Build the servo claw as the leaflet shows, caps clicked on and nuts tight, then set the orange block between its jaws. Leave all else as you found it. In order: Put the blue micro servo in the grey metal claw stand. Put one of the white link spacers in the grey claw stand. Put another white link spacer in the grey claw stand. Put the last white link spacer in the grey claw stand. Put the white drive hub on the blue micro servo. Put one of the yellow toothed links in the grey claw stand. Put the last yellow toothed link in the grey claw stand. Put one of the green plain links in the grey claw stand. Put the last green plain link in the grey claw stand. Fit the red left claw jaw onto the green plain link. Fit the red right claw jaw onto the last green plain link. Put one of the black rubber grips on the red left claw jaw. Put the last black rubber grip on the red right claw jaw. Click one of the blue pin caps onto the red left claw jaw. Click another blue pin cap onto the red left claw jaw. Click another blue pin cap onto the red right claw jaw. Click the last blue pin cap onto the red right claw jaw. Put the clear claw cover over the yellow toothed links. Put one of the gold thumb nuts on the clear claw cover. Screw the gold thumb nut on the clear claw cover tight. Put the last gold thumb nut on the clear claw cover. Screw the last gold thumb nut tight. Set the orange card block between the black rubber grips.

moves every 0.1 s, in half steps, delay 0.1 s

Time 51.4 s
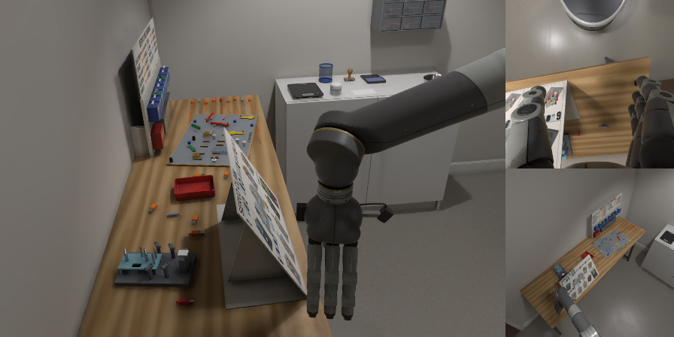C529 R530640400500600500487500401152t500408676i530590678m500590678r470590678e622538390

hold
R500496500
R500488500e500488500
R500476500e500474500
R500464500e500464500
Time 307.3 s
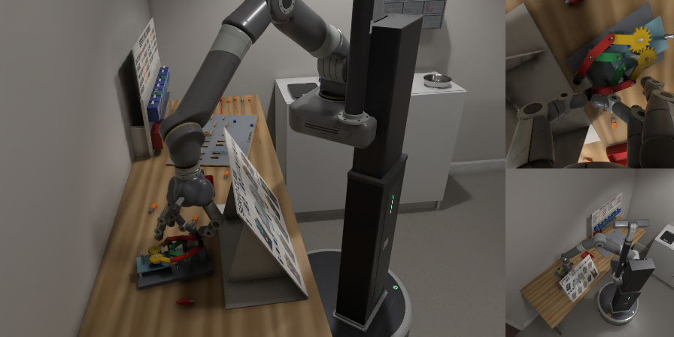C529 R457662462503600499405503532005t500484658i530597676m500512660r470594676e508532520

Rt500495500m500505500
hold
Rt500498500i500505497m500504500r500506497
Ri500516491m500502500r500516491
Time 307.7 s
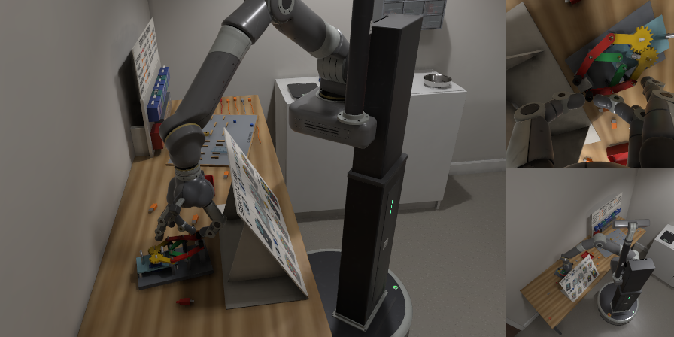C529 R457663462503600499405503532013t500480658i530597676m500516660r470595676e508533520

R499490501t500498500i500520488m500503500r500517491
R498474504i500516489r500516490
R492470521500496500500t500499500i500510492r500513491
R481480550501492501500r500512491
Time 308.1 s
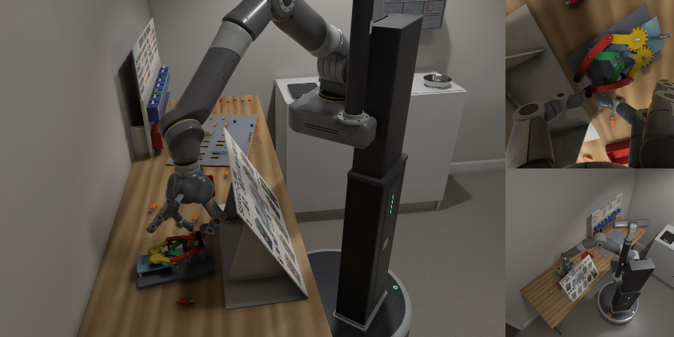C529 R457659463502600499405503532017t500478658i530616664m500519660r470613666e508531520

R471494578501488501500i500506495r500509493
R471502595500484503500i500505496
R475506602500480500500i500504497
R480506605500476500500i500505496r500501499
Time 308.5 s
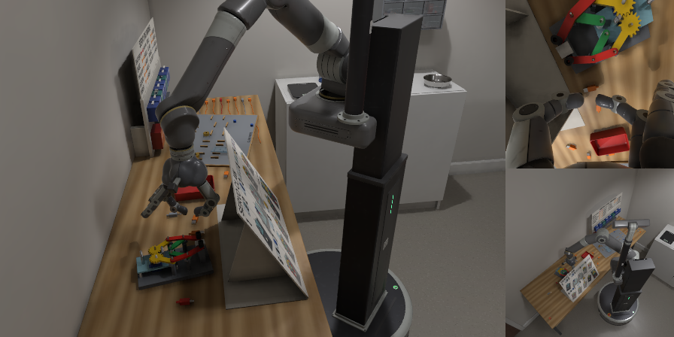C529 R450659483501600500402501519018t500478658i530619662m500520660r470624658e505524532

R483506605500474500500i500505495
R486506606500474500500i500504496
R487506607500474500500i500504496
R487506607501474499500i500503497
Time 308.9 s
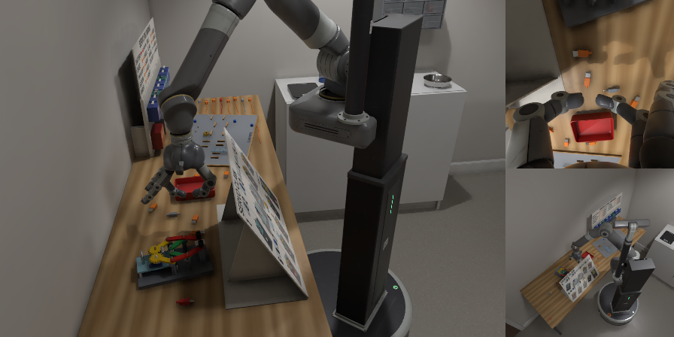C529 R446660507501600499400501499018t500478658i530620661m500520660r470625657e502520546

R487504607501474499500
R487506607500474500500
R489506606500474500500i500503497
R487504607501474499500i500503497
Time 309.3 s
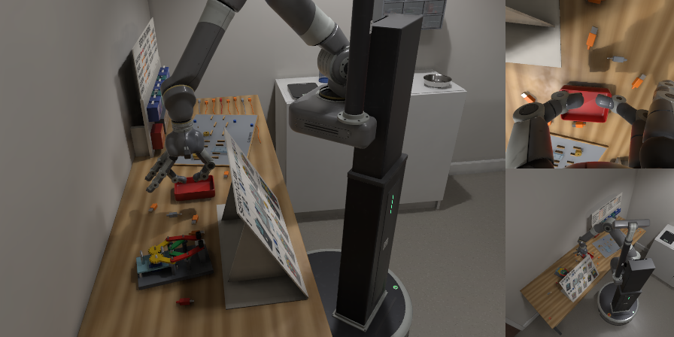C529 R444661528501600500402501480018t500478658i530619662m500520660r470625657e501517556

R488506609501472499500i500503497
R490506607500472500500i500503497
R490506607500474500500
R489504606501474499500
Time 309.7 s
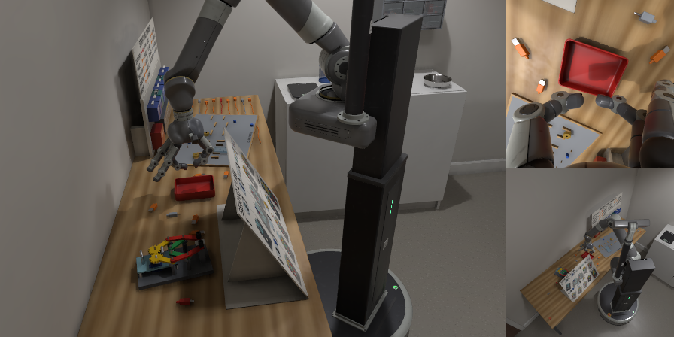C529 R441663552501600500409501460018t500478658i530616664m500520660r470625657e499516570

R490506607503472500500
R490506607501472501500i500506495
R490506607500474500500
R488504609501474499500
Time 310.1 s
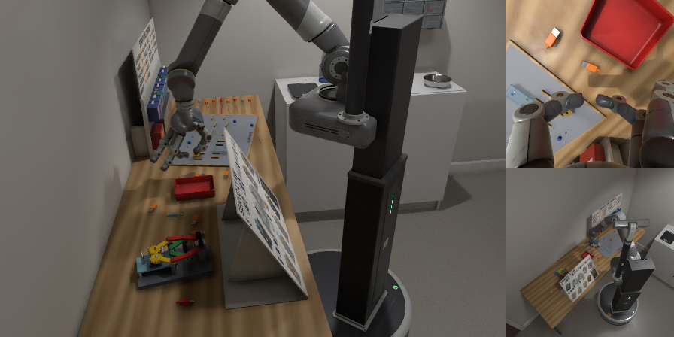C529 R439664575501600501419501441018t500478658i530616664m500520660r470625657e499517584

R488504609501472499500i500505496
R490506604500472500500i500505496
R490506607501472501500i500505496
R490504607501474501500i500504496
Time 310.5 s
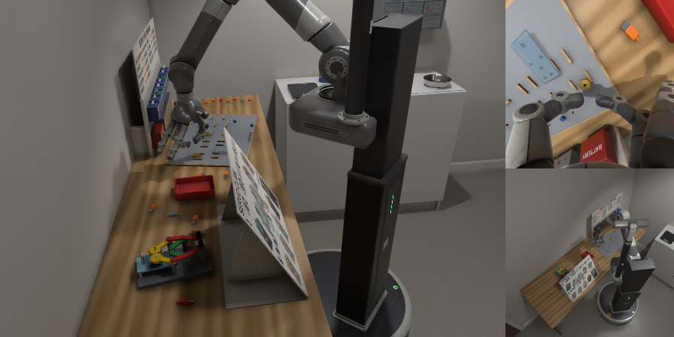C529 R436665599501600501434502425018t500478658i530621660m500520660r470625657e499520599

R489504606500474500500
R490506607501472499500
R491506609501472499500
R490504607501472501500
